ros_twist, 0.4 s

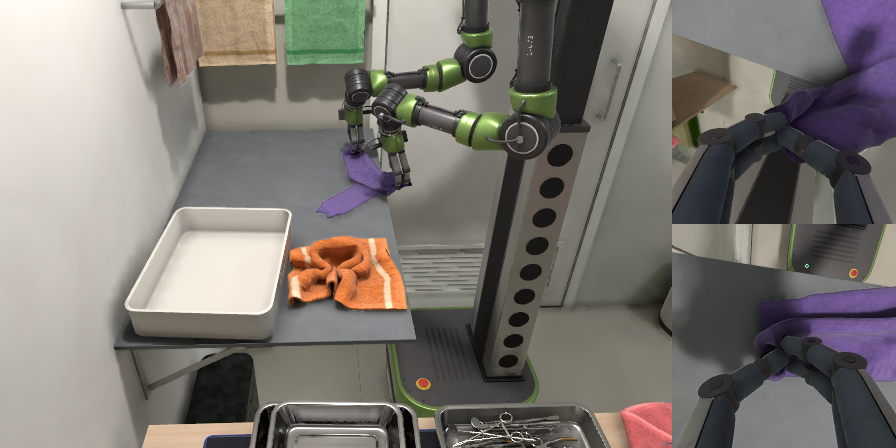R 365 -252 37, -6 2 -100, -23 97 4, 0, tips 0 -4 142, 12 6 145, -12 8 145. L 257 26 69, -24 20 -95, 16 -96 -24, 0, tips 0 2 139, 12 -6 144, -12 -8 144. Base. Camera 465 1296 781, -2 -83 -56, -100 3 -1

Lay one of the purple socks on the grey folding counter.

right_twist: {linear: {x: -0.006, y: -0.001, z: -0.006}, angular: {x: 0.01, y: 0.00, z: 0.04}}
right_gripper: {position: 0.028}
right_thumb: {thumb_x: 0.000, thumb_y: -0.073, thumb_z: 0.017}
right_index: {index_x: 0.000, index_y: 0.068, index_z: 0.013}
right_middle: {middle_x: 0.000, middle_y: 0.067, middle_z: 0.014}
left_twist: {linear: {x: 0.001, y: -0.019, z: 0.026}, angular: {x: -0.05, y: -0.03, z: 0.00}}
left_gripper: {position: 0.000}
left_thumb: {thumb_x: 0.000, thumb_y: 0.000, thumb_z: 0.000}
left_index: {index_x: 0.000, index_y: 0.000, index_z: 0.000}
left_middle: {middle_x: 0.000, middle_y: 0.000, middle_z: 0.000}
cmd_vel: {linear: {x: 0.000, y: 0.000}, angular: {z: 0.000}}
